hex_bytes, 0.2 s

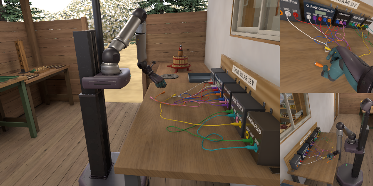R 147 456 1474, 24 94 25, 72 0 -70, 11, tips 17 28 107, 18 66 108, 7 43 74, -10 40 66, -21 39 59. Base. Camera 1309, -2 32 95, 100 5 0

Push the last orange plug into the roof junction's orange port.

81E7F19457F4801822E1D800800800800800800800800800800800800800800800800800800
